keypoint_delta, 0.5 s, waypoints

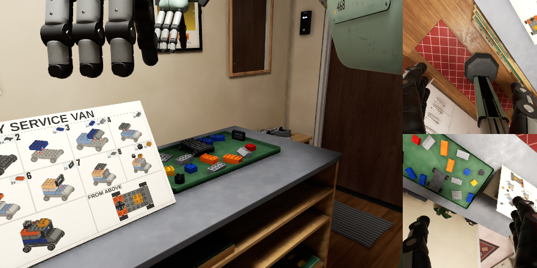R -75 -16 826, -8 99 8, -28 5 -96, 126, tips 0 -75 145, 23 74 147, 0 74 147, -23 74 147. L -71 1 274, 0 100 0, 10 0 99, 126, tips 0 76 145, 23 -74 147, 0 -74 147, -23 -74 147. Base. Camera 397, -1 29 96, 100 4 0

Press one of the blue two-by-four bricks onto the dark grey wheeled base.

R561497695508507488459488506i500500500m500500500r500500500 L500500500500500500500500500 B500500500
